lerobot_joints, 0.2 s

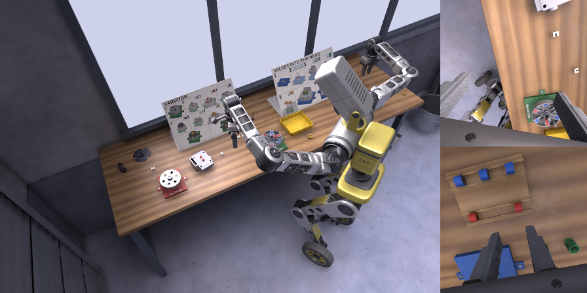R joints 90 114 -82 81 -91 98 -4, 177 -672 112, 0 1 -100, -48 -87 -1, 33. L joints 131 47 -113 78 -65 104 -114, 471 308 285, 0 0 -100, 61 -80 0, 110. Torso joints 347. Base. Camera -127 1060 1371, 44 -47 -77, -80 -59 -9
{"right_j1.pos": 89.9, "right_j2.pos": 113.7, "right_j3.pos": -82.3, "right_j4.pos": 81.0, "right_j5.pos": -90.8, "right_j6.pos": 98.0, "right_j7.pos": -3.7, "right_grip.pos": 30, "left_j1.pos": 131.3, "left_j2.pos": 46.5, "left_j3.pos": -113.4, "left_j4.pos": 78.0, "left_j5.pos": -64.7, "left_j6.pos": 103.6, "left_j7.pos": -114.0, "left_grip.pos": 100, "t1.pos": 346.6, "forward.pos": 0.0, "left.pos": 0.0, "turn_left.pos": 0.0}

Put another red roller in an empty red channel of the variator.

{"right_j1.pos": 90.1, "right_j2.pos": 113.3, "right_j3.pos": -87.0, "right_j4.pos": 78.7, "right_j5.pos": -90.7, "right_j6.pos": 93.1, "right_j7.pos": -4.4, "right_grip.pos": 30, "left_j1.pos": 131.7, "left_j2.pos": 46.2, "left_j3.pos": -113.3, "left_j4.pos": 77.3, "left_j5.pos": -64.5, "left_j6.pos": 104.1, "left_j7.pos": -114.3, "left_grip.pos": 100, "t1.pos": 342.2, "forward.pos": 0.0, "left.pos": -0.1, "turn_left.pos": 0.0}
